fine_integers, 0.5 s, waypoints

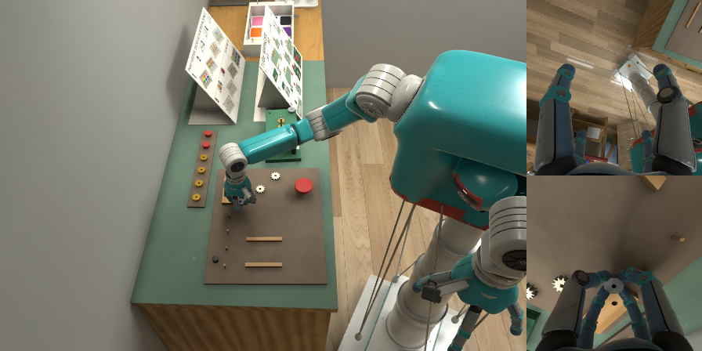R 137 -636 49, -1 -1 -100, 31 -95 0, 19, tips 0 -16 123, 16 0 123, 0 16 123, -17 0 123. L 419 -7 507, 0 0 -100, 0 -100 0, 126, tips 0 73 123, 73 0 123, 0 -73 123, -73 0 123. Base. Camera 782 -120 1165, -53 -35 -77, -48 87 -6
13722,-63626,4873,30980,4899,-227,1912,0,-1630,12299,1587,0,12277,0,1622,12322,-1676,0,12306,41858,-664,50668,-31415,-5,26,12610,0,7272,12312,7280,0,12308,0,-7279,12309,-7280,0,12308,0,0,0

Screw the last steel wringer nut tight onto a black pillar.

-71,-66738,13170,29500,10792,-227,460,0,44,11365,-692,0,10891,0,-879,10780,722,0,10890,41818,-661,50681,-31416,-5,15,12610,0,7273,12311,7281,0,12307,0,-7281,12308,-7281,0,12308,-10,-7,0
